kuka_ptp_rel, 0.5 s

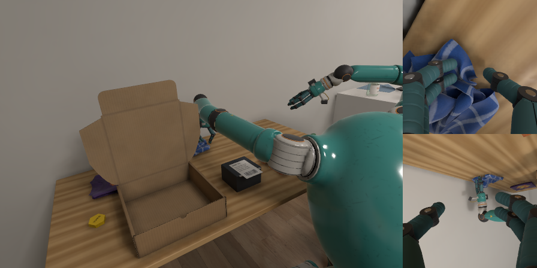R joints 127 93 -69 131 95 -42 -65, 497 -85 1033, 51 66 -56, -79 61 0, 70, tips 0 -44 146, 12 43 146, -12 43 146. L joints 119 47 -81 29 -81 88 -125, 723 297 824, 6 -5 -100, -69 -73 -1, 36, tips 0 27 145, 12 -26 147, -12 -26 147. Torso joints 324. Base. Camera -398 628 1362, 89 -25 -39, -30 -95 -9

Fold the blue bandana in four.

R: GRIP(70.3)
L: PTP_REL {A1 -0.51, A2 0.02, A3 0.02, A4 0.32, A5 -0.01, A6 -0.52, A7 0.15}
L: GRIP(36.2)
L: SET_middle({middle_x 0.0, middle_y 0.0, middle_z -1.1})
